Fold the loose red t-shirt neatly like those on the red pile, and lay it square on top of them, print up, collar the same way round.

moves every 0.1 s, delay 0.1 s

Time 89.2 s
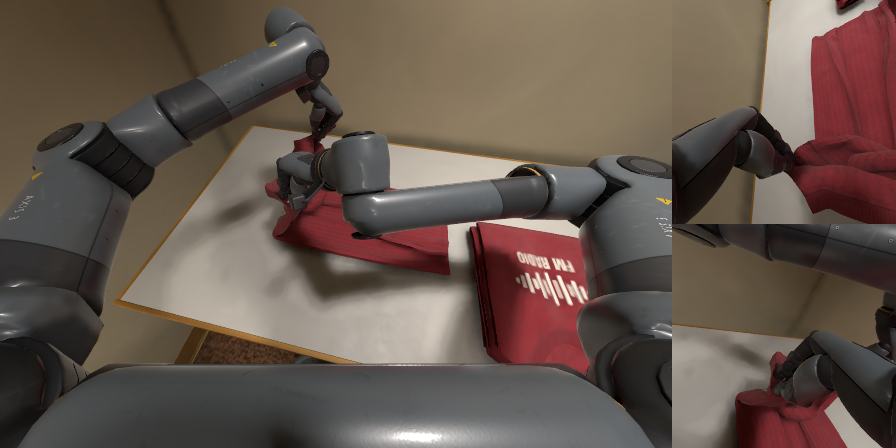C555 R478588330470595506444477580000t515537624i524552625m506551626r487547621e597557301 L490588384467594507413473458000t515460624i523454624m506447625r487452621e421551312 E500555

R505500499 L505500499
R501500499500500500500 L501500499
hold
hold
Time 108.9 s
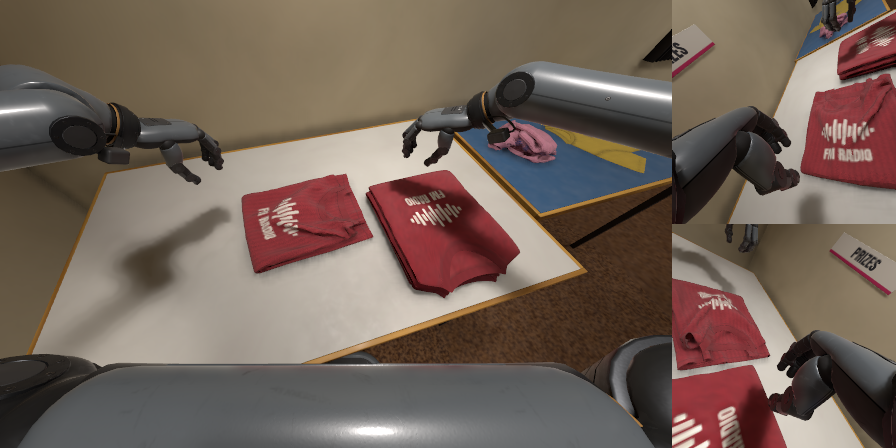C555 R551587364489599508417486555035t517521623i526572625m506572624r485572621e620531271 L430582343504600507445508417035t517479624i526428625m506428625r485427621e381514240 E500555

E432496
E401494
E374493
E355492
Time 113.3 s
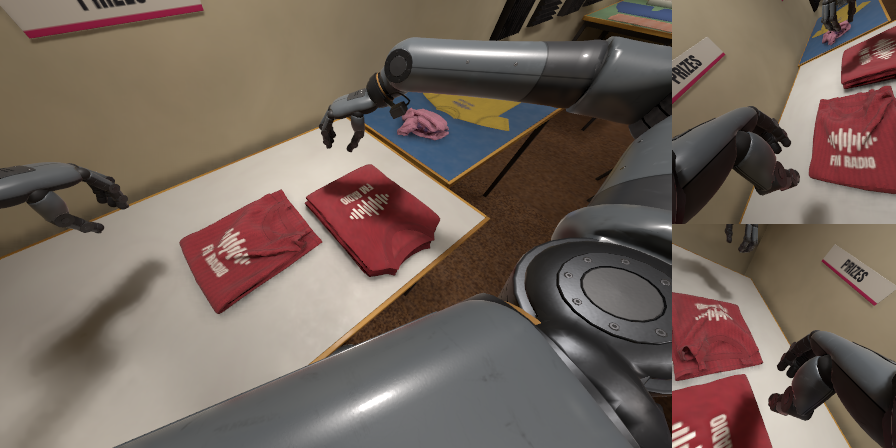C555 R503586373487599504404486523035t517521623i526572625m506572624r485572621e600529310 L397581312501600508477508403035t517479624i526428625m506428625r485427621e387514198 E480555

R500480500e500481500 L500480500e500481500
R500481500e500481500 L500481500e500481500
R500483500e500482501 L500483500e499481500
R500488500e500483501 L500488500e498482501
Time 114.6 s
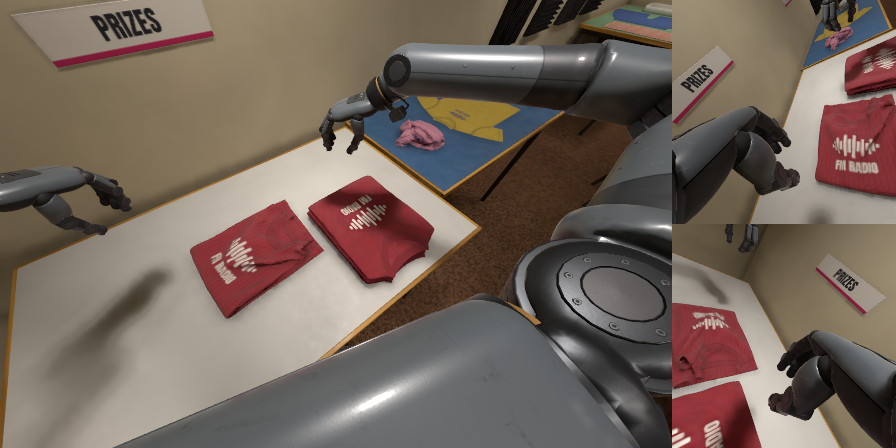C555 R503588373487599504404486523035t517521623i526572625m506572624r485572621e599530310 L397582312501600508477508403035t517479624i526428625m506428625r485427621e386514198 E480555

R498499499 L499500498 B499500539
B498500548
B497500556
L499499499 B497500563
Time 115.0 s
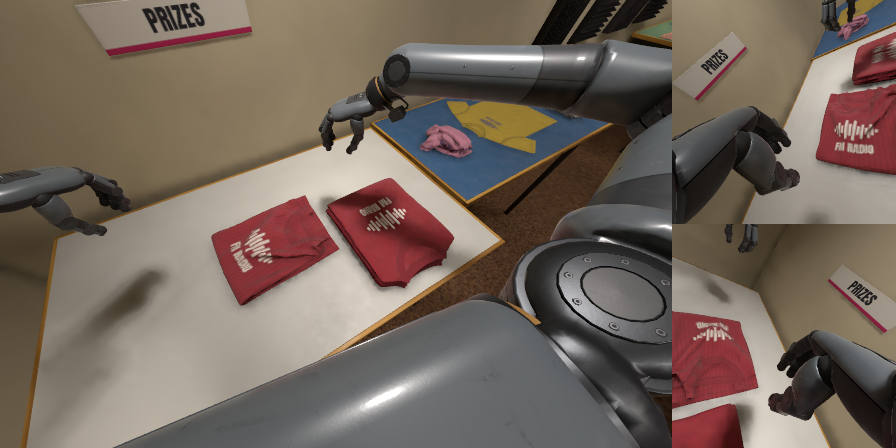C555 R503587373487599504404486523035t517521623i526572625m506572624r485572621e599530310 L397582312501600508477508403035t517479624i526428625m506428625r485427621e387514198 E480555

R500499499500499500500 B498500569
B498500574
R499500500 B497500577
R499500500 B496500580
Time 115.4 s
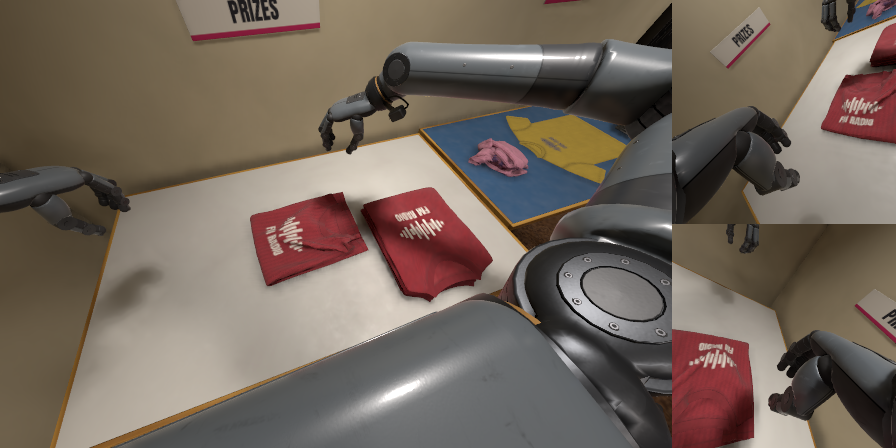C555 R503587373487599503404486522035t517521623i526572625m506572624r485572621e602530308 L397582312501600508477508403035t517479624i526428625m506428625r485427621e386514202 E480555

L500500498 B497500581
B497500580
B497500577
B497500572
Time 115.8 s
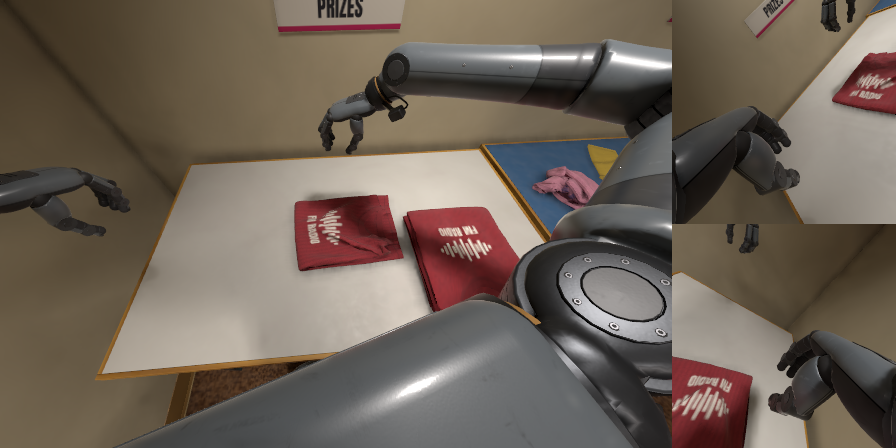C555 R503587373487599504404486522035t517521623i526572625m506572624r485572621e602530308 L397582312501600508477508403035t517479624i526428625m506428625r485427621e386514202 E480555

B497500566
B498500560
L501499500 B498500553
R501500500 B498500544
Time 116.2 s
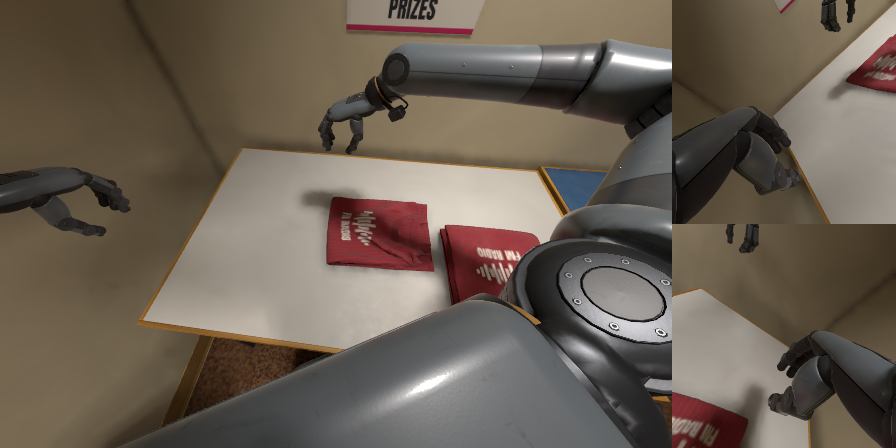C555 R503587373487599504403486522035t517521623i526572625m506572624r485572621e599530311 L397582312501600508477509403035t517479624i526428625m506428625r485427621e387514198 E480555

L501500501 B498500533
R502500500 B499500523
B500500512
R502500501500501500500 L502500501
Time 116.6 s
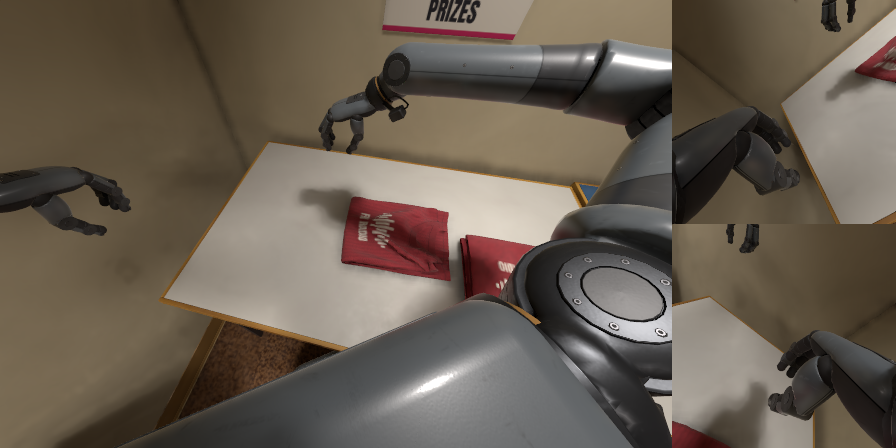C555 R503587373487599504403486522035t517521623i526572625m506572624r485572621e599530311 L397582312501600508477509403035t517479624i526428625m506428625r485427621e387514199 E480555

L501500502
R501500500
hold
hold
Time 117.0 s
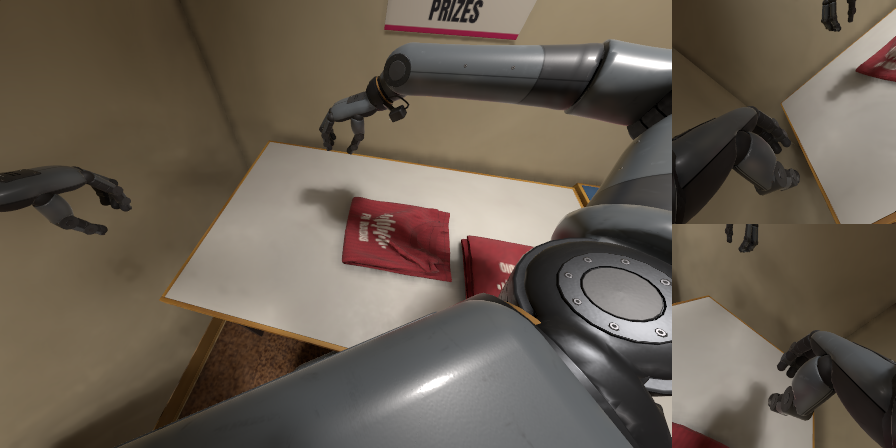C555 R503587373487599504404486523035t517521623i526572625m506572624r485572621e599530310 L397582312501600508477508403035t517479624i526428625m506428625r485427621e386514198 E480555

hold
hold
R504502500t500502500i500498500m500498500r500498500
R510503500t500503500m500499500
R517506500500500499500t500509499i500495499m500498499
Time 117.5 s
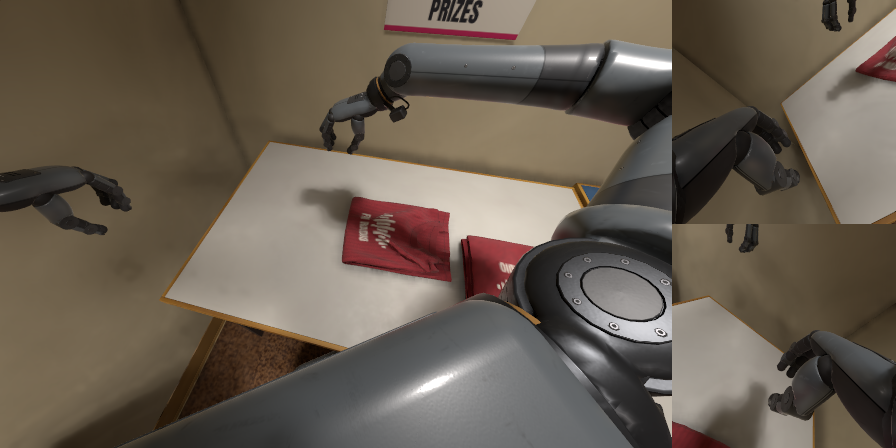C555 R504588373487599504404486523034t517522623i526571625m506572624r485571621e600530309 L397582312501600508477508403035t517479624i526428625m506428625r485427621e386514199 E480555

R523508500500501499500t500501500i500499500m500499500
R529511499499501499500t500506499i500496499m500497500
R534514500499501498500t500497501i500501501m500500501
R537517500
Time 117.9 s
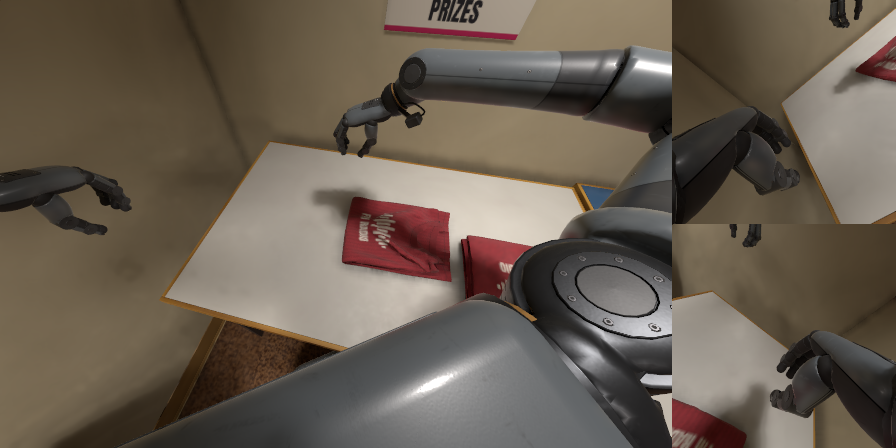C555 R513591373488599503404488524027t517526623i526569624m506570624r485570621e604530305 L397582312501600508477508403035t517479624i526428625m506428625r485427621e386514199 E480555

R539519499499501498500m500501500
R539520499499501498500i500501500
R539521499499501498500
R538522499500501498500
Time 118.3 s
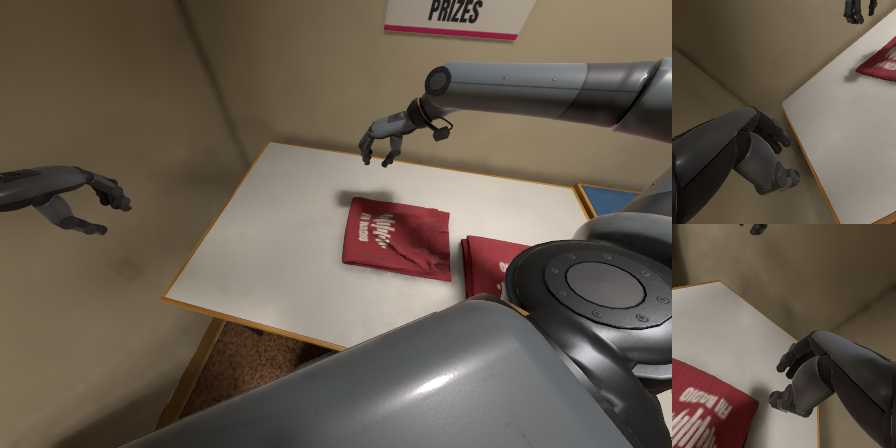C555 R530599373491600503404490525030t517524624i526570625m506570625r485570621e608529299 L397582312501600508477508403035t517479624i526428625m506428625r485427621e386514199 E480555

R537523499500501498500
R536523499499501498500
R536523499499501498500
R536525499
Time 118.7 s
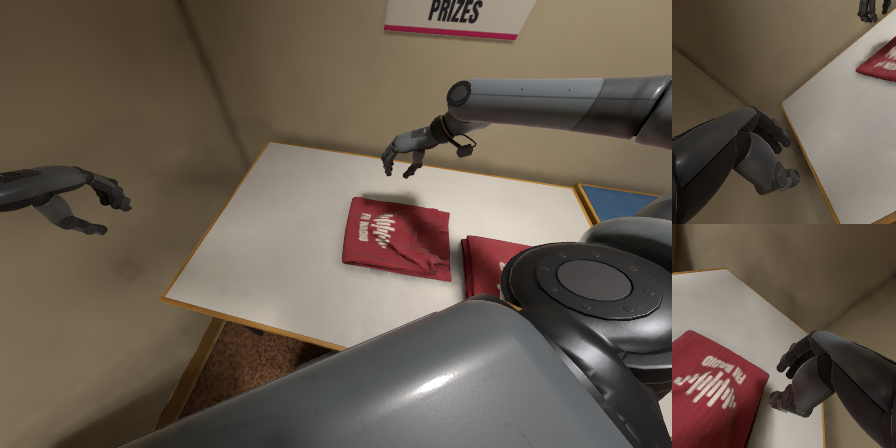C555 R546609372493600502404493527030t517524624i526570625m506570624r485570621e610529295 L397582312501600508477508403035t517479624i526428625m506428625r485427621e386514199 E480555

R535526498499502499500
R534526498499502498500
R533526498500501498500
R532528498500501498500
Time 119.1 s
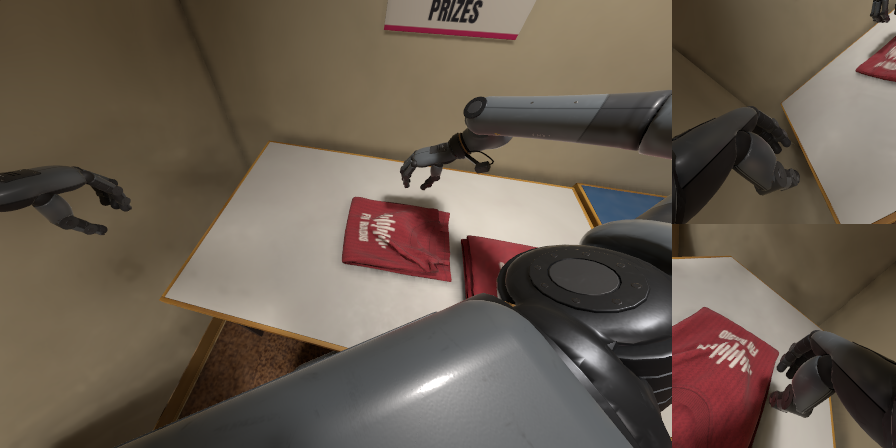C555 R564622371495600501404495529030t517524624i526570625m506570624r485570621e611531294 L397582312501600508477508403035t517479624i526428625m506428625r485427621e386514199 E480555

R531529498
R529529498500501499500
R526527498499502499500e497508508
R522524498
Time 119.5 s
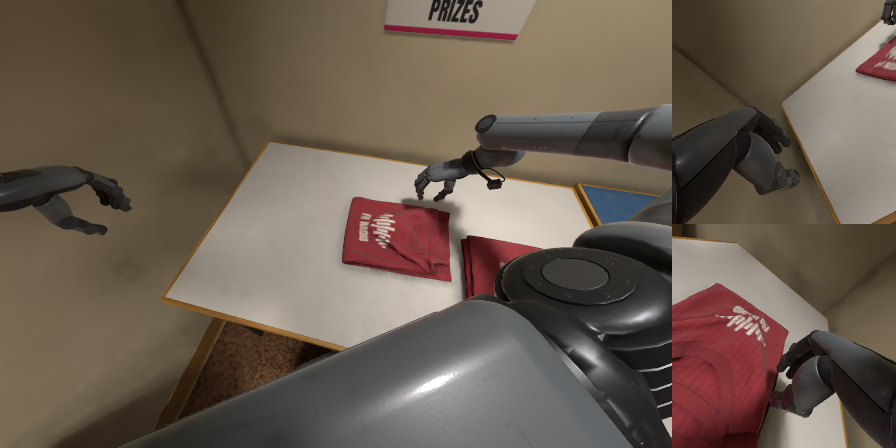C555 R576633371497600501405497530030t517524624i526570625m506570624r485570621e611535295 L397582312501600508477508403035t517479624i526428625m506428625r485427621e386514199 E480555

R517519499500501499500
R513515498
R508509499
R504504499500500499500
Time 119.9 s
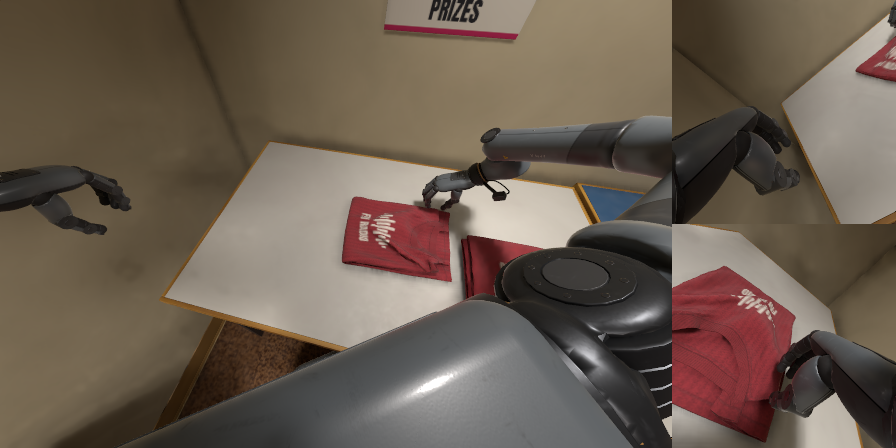C555 R584642370498600500405498532030t517524624i526570625m506570624r485570621e610538298 L397582312501600508477508403035t517479624i526428625m506428625r485427621e386514198 E480555

R501501500
hold
hold
hold
Re503504497
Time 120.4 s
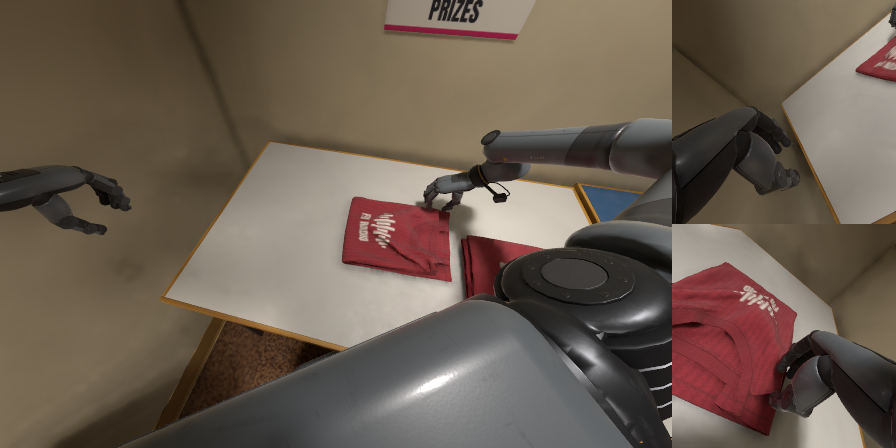C555 R585643370498600500405498532030t517524624i526570625m506570624r485570621e610538299 L397582312501600508477508403035t517479624i526428625m506428625r485427621e386514199 E480555

Re505507494
Re505508494
Re505508493
Re505508493
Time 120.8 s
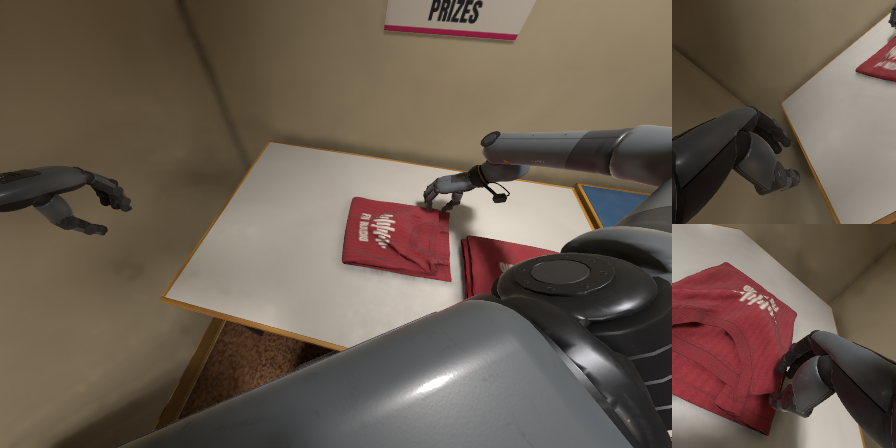C555 R585643370499600500405499532030t517524624i526570625m506570624r485570621e612542296 L397582312501600508477508403035t517479624i526428625m506428625r485427621e386514199 E480555

Re505510494
Re505510492
Re505511493
Re505512492
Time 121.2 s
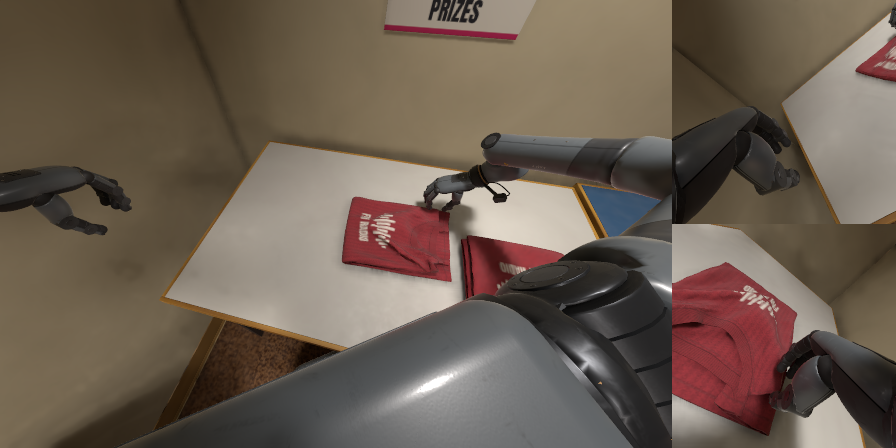C555 R585643370499600500405499532030t517524624i526570625m506570624r485570621e614545293 L397582312501600508477508403035t517479624i526428625m506428625r485427621e386514199 E480555

R499500500e505513492
Re505513491
Re505516489
Re504520490
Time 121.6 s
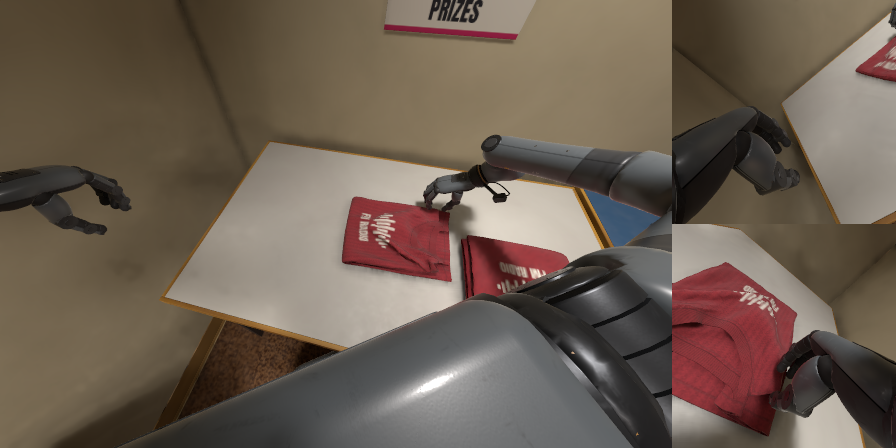C555 R585643370499600500405499532030t517524624i526570625m506570624r485570621e616552289 L397582312501600508477508403035t517479624i526428625m506428625r485427621e386515199 E480555

Re504522487
Re502526489
Re501527487
Re498532489
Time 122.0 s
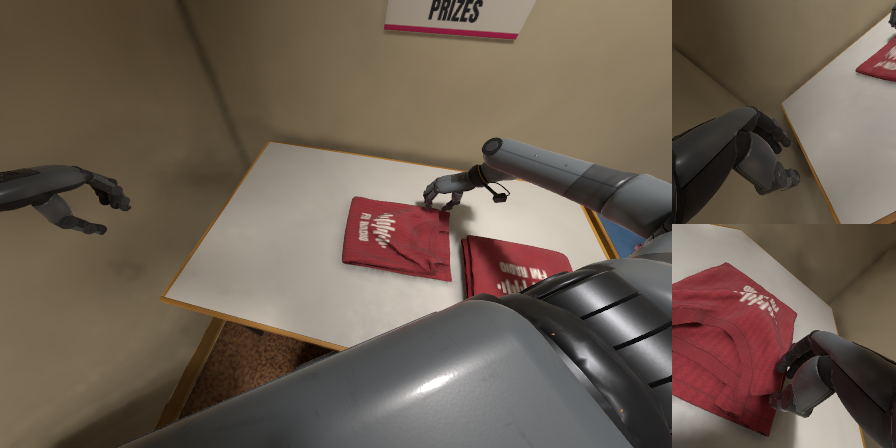C555 R584643370499600500405499532030t517524624i526570625m506570624r485570621e617560285 L397582312501600508477508403035t517479624i526428625m506428625r485427621e386514199 E480555

Re497528490
hold
hold
hold
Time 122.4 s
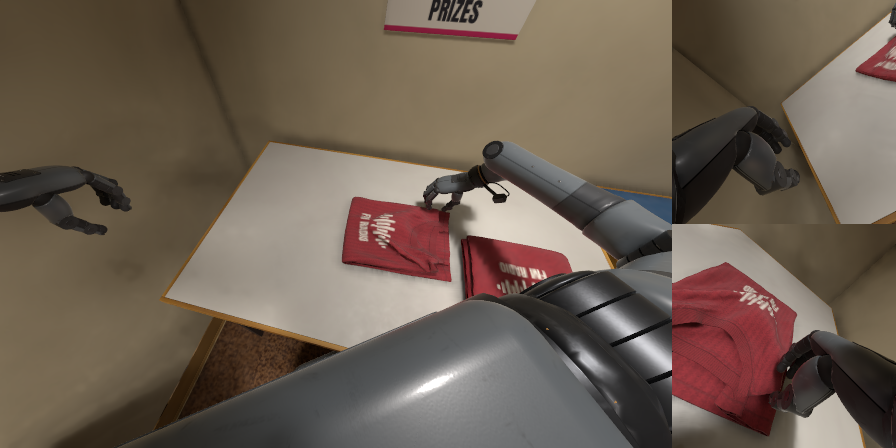C555 R585643370499600500405499532030t517524624i526570625m506570624r485570621e617570281 L397582312501600508477508403035t517479624i526428625m506428625r485427621e386514199 E480555

R500500500501500501500
R502500499501500502500
R504500498501499503500
R506500497501499504500
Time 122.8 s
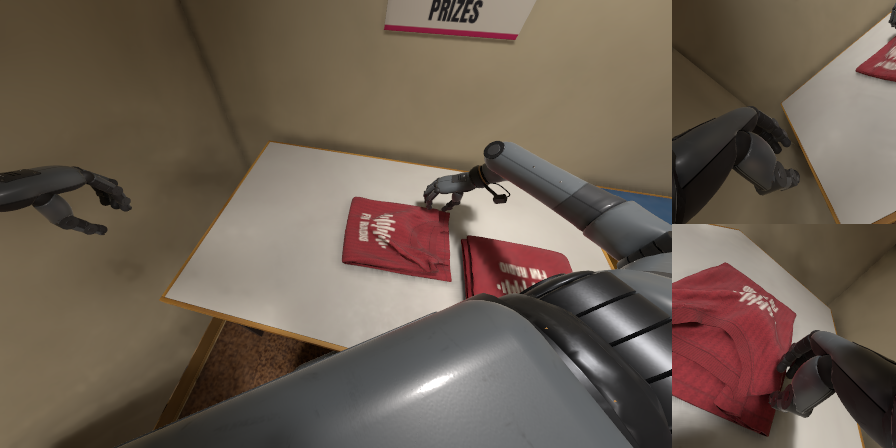C555 R585643370497600501405496532030t517524624i526570625m506570624r485570621e617571280 L397582312501600508477508403035t517479624i526428625m506428625r485427621e386514199 E480555

R506501497502499505500
R505501497502499506500
R506501497502499506500
R505502497502499506500
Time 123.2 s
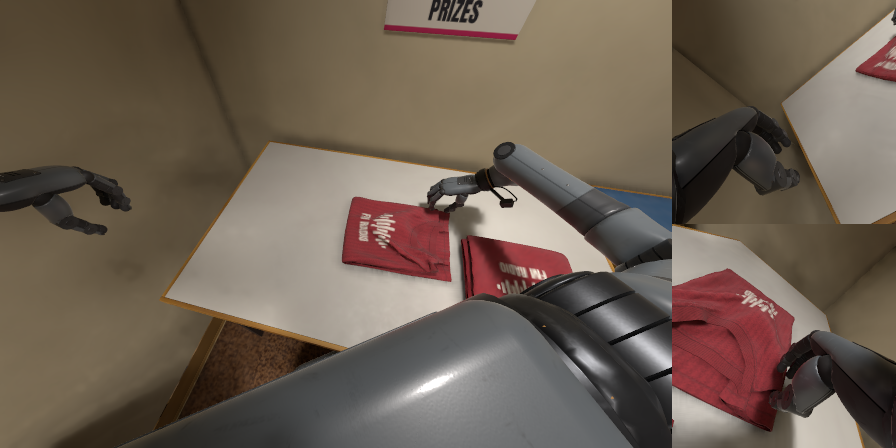C555 R587643369489599504405488530030t517524624i526570625m506570624r485570621e616574278 L397582312501600508477508403035t517479624i526428625m506428625r485427621e386514199 E480555

R505503497502499507500
R504504497502499507500
R503504497502499507500
R502505498502499506500
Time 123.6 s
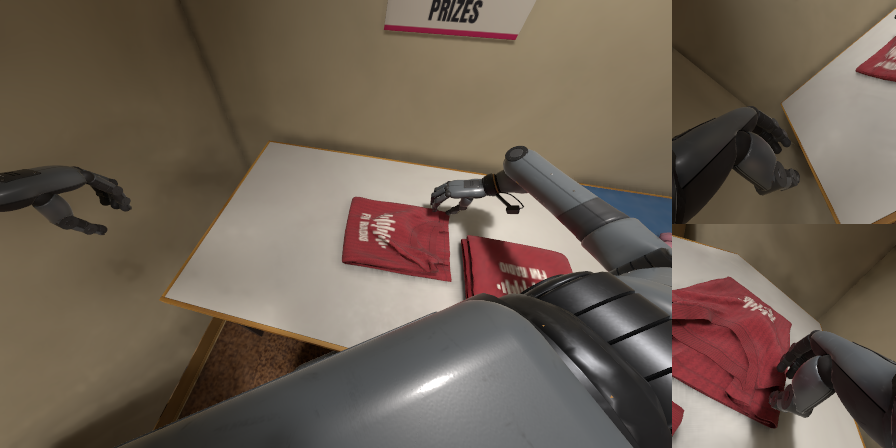C555 R589645367479597507407477528030t517524624i526570625m506570624r485570621e615578277 L397582312501600508477508403035t517479624i526428625m506428625r485427621e386514199 E480555

R501505499501500505500
R500505499501500504500
R500505500501500503500
R500506500501500503500
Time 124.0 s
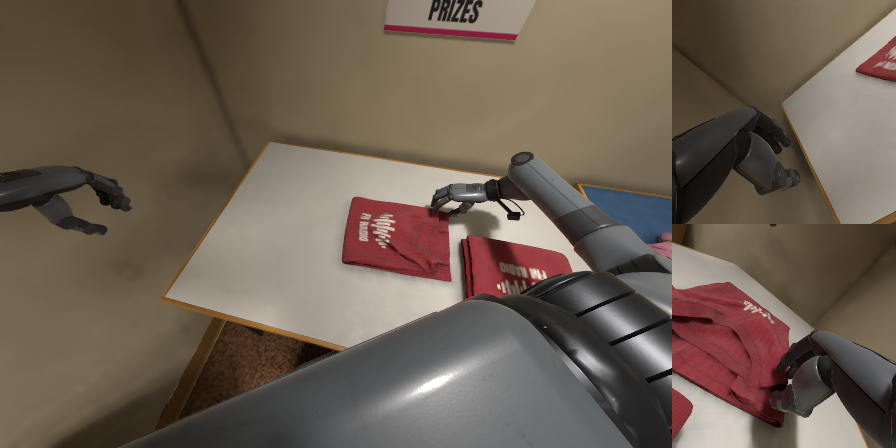C555 R589647367471595509409470527030t517524624i526570625m506570624r485570621e613581277 L397582312501600508477508403035t517479624i526428625m506428625r485427621e386514199 E480555

R499506499501500503500
R498505500
R497505500500500501500
R496504500500500501500
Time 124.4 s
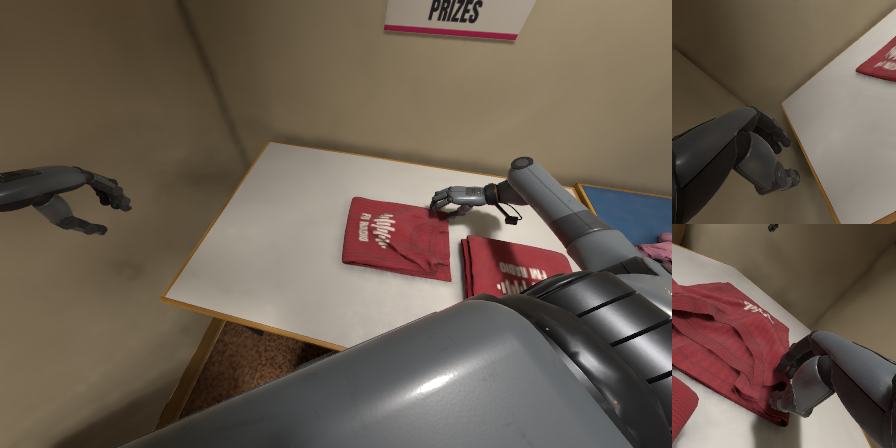C555 R588649367468594510410466527030t517524624i526570625m506570624r485570621e612584277 L397582312501600508477508403035t517479624i526428625m506428625r485427621e386514199 E480555

R495502501
R495501501
R495500501
R495500501
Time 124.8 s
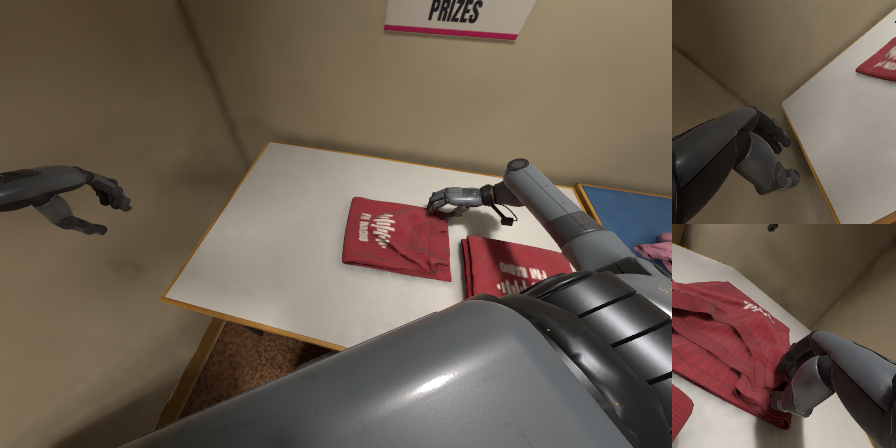C555 R586650367467594510410466527030t517524624i526570625m506570624r485570621e612584278 L397582312501600508477508403035t517479624i526428625m506428625r485427621e386514199 E480555

R494500501
R494500501
R495500501
R496500500
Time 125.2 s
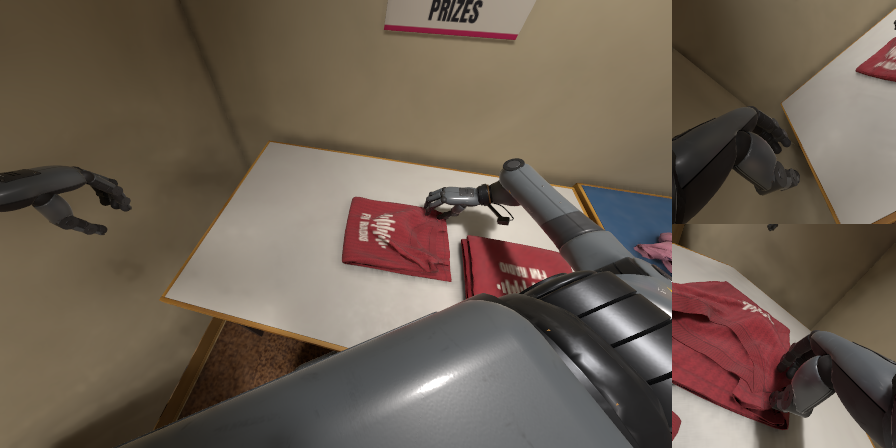C555 R584650368467594510410466527030t517524624i526570625m506570624r485570621e612585278 L397582312501600508477508403035t517479624i526428625m506428625r485427621e386514199 E480555

hold
hold
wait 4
Rt500506500i499494500m500496500r500495500
Rm500495500
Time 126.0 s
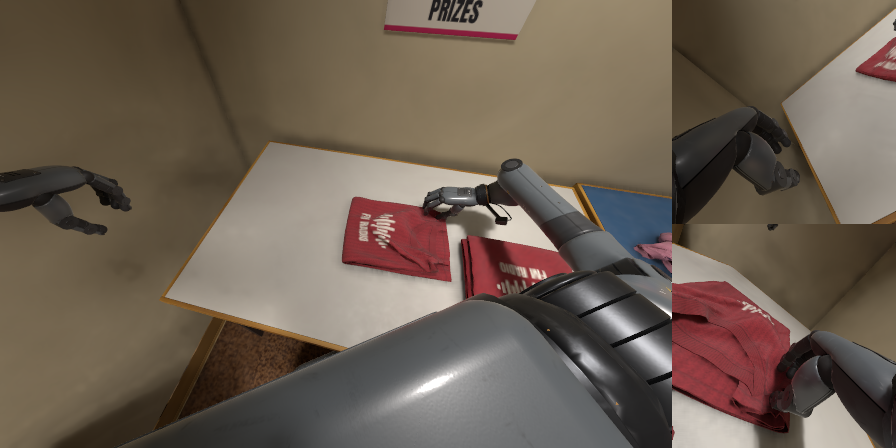C555 R583650368467594510410466527030t517524624i526570625m506570624r485570621e612585277 L397582312501600508477508403035t517479624i526428625m506428625r485427621e386514199 E480555

Rt500506500i499494500m500495500r501494500
Rt500505500i499493500m500495500r501494500
Rt500505500i499494500m500495500r501494500
Rt500505500i499493500m500495500r501494500
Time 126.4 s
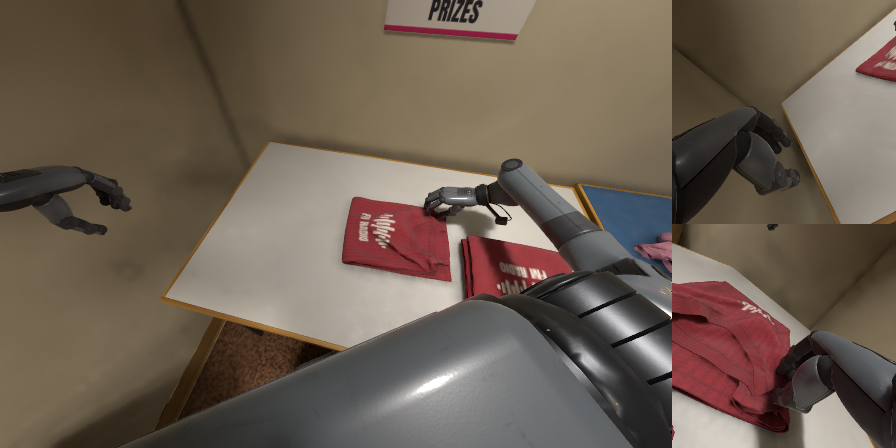C555 R583650368467594510410466527017t517530624i525563625m506565625r486564621e612585277 L397582312501600508477508403035t517479624i526428625m506428625r485427621e386514199 E480555

Rt500506500i499493500m500495500r501494500
Rt500506499i499493499m500495500r501494500
Rt500506500i499492499m500495500r501494499
Rt500506500i499493499m500495500r501494499
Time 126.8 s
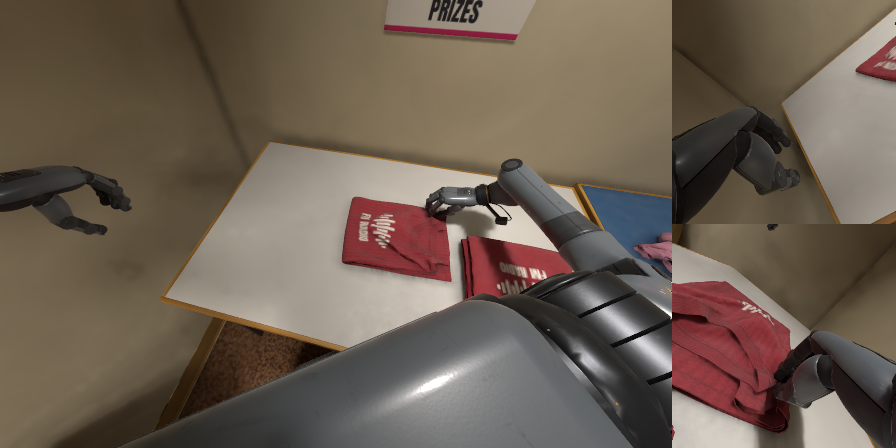C555 R583650368467594510410466527004t517536624i524554625m506558625r487556621e612585277 L397582312501600508477508403035t517479624i526428625m506428625r485427621e386514199 E480555

Rt500506500m500494500r501494500
Rm500494499
Rt500504498i500497499m500493499
Rt501510497i500495498m500497498
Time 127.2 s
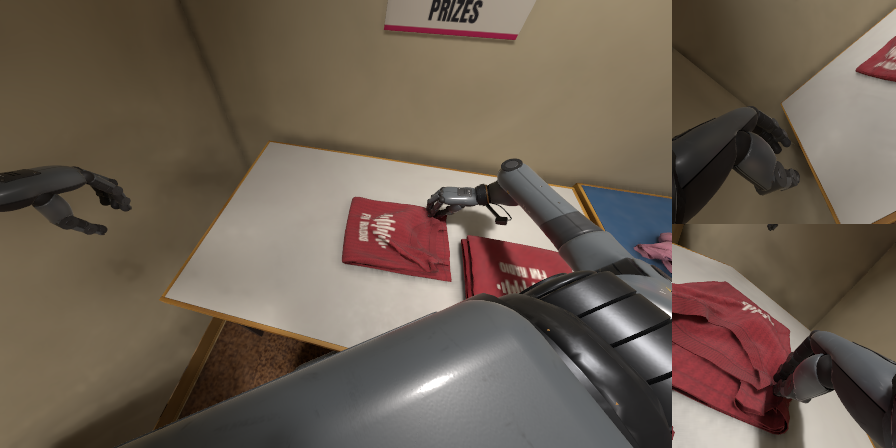C555 R583650368467594510410466527000t516537625i524552625m506553626r487548621e612585277 L397582312501600508477508403035t517479624i526428625m506428625r485427621e386514199 E480555

Rt502523492i499488496m500494497
Rt504535485i498481492m500491495
Rt506539481i498478490m500489494
hold
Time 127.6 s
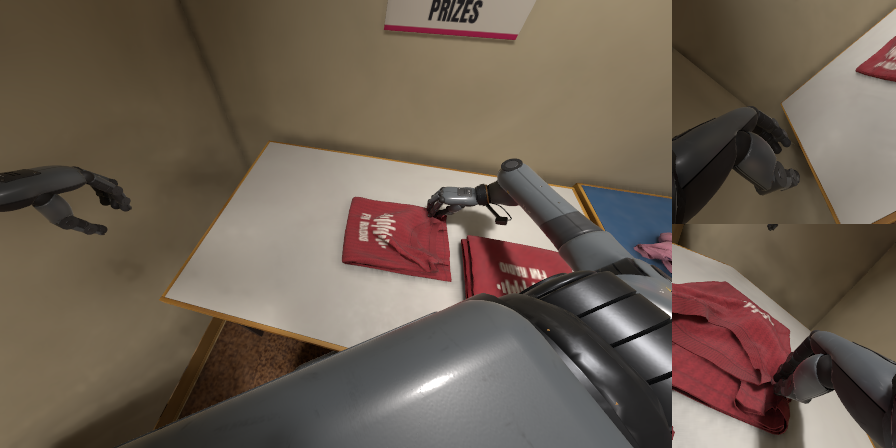C555 R583650368467594510410466527000t515541624i524550625m506554626r487548621e612585277 L397582312501600508477508403035t517479624i526428625m506428625r485427621e386514199 E480555

Rt507535482m500487493
hold
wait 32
R502498500
R503495500
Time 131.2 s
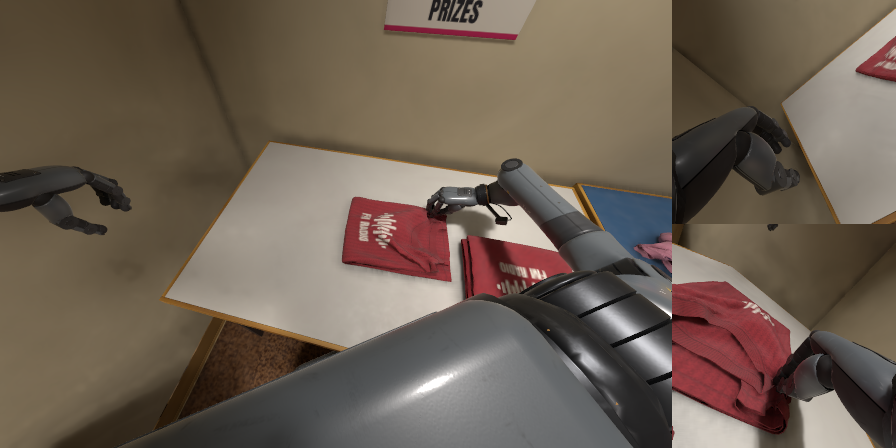C555 R584650368467594510410466527000t514543624i523546624m506555626r487548621e612585277 L397582312501600508477508403035t517479624i526428625m506428625r485427621e386514199 E480555

R504492500t507534482
R504490500
R504489499
R504489499
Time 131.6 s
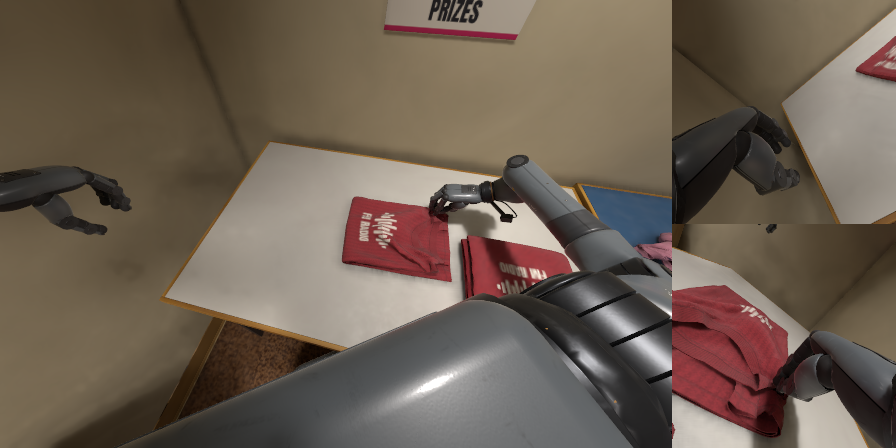C555 R585646367467594510410466527000t514543624i523546624m506555626r487548621e613583276 L397582312501600508477508403035t517479624i526428625m506428625r485427621e386514199 E480555

R504491500
R503493500499501501500
hold
R501499500500500500500
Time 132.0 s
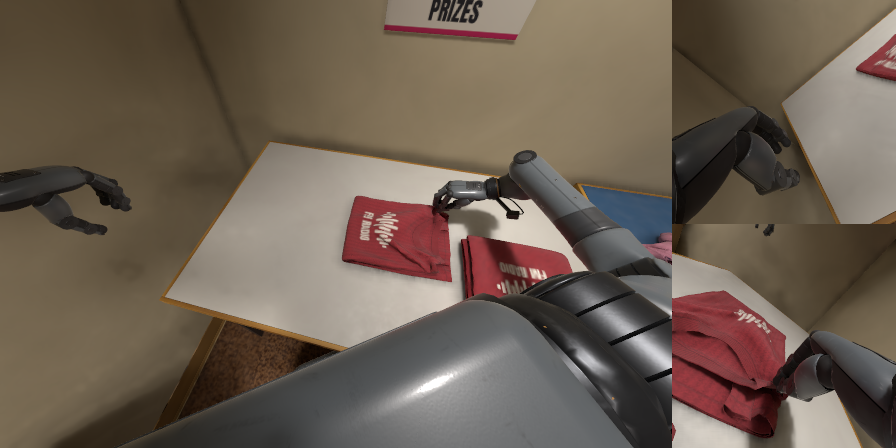C555 R586643367467594510410465528000t514543624i523546624m506555626r487548621e614582276 L397582312501600508477508403035t517479624i526428625m506428625r485427621e386514199 E480555

hold
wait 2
R502498499
R505497499500499500500e502495501
R508496499500498500500
